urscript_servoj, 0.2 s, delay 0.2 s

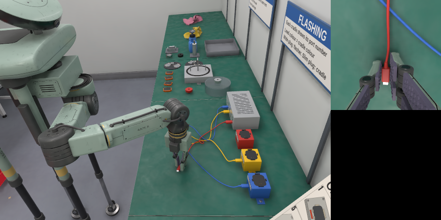R joints 84 103 -88 116 102 -86 144, 621 -186 818, 0 0 -100, 93 -38 0, 12. Torso joints 580. Base. Camera 653 -841 1525, -8 82 -57, 99 4 -9
servoj([1.4693, 1.7952, -1.5342, 2.0277, 1.7830, -1.5045, 2.5146])
rq_move(230)
set_torso([0.580])
set_base([0.000, 0.000, 0.0000])

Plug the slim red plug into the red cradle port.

servoj([1.4679, 1.7934, -1.5352, 2.0239, 1.7855, -1.5071, 2.5114])
rq_move(210)
